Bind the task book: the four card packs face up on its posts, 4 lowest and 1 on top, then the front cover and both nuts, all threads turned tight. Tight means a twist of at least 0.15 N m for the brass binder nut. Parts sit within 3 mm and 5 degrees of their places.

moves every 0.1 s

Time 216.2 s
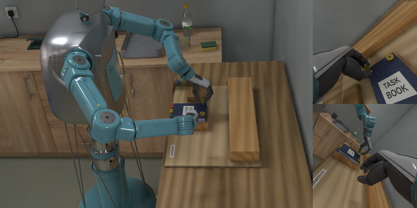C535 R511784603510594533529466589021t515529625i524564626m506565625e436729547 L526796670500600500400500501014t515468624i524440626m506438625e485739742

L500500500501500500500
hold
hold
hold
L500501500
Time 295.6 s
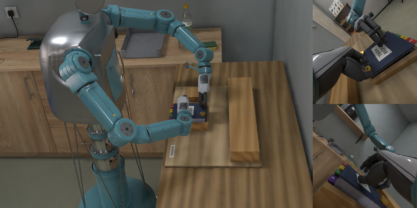C535 R504799661507570571507429570020t515530624i524564626m506565625e444761576 L527801670501600501498499600017t517472625i526439627m505441625e488729744

L499500500499469500500t501503499i500496499m500497499
Rt498479502 L500500500499473500500t500508499i499489499m500489500e505471504
L501501500499475500500t498507499i498491499m501488499
L500500500500477501500t498503500m501491500e504476494
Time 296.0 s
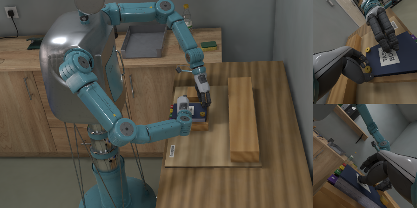C535 R504799661507570571507429570020t515530624i524564626m506565625e444761576 L527801670501600500461500592034t517479624i525430625m506431625e490717748

L499501500500478502500t498498501i499499500m501497501e501493500
L500500499499478501500i499501500m500501501
L502500500499483500500
Lm500501500
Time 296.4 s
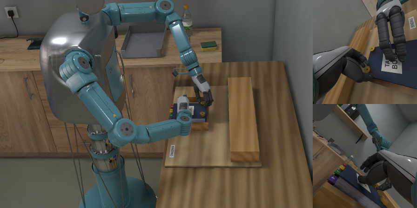C535 R504799661507570571507429570020t515530624i524564626m506565625e444761576 L527800670500600500439500579031t516476625i524430625m506430625e489717749

hold
Rt498478502
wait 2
Lt499496500i500504500m500504500
L501500501t499494500i500505500m500505500
Lt500494500i500505500m500505500
Lt500494500i500505500m500505500
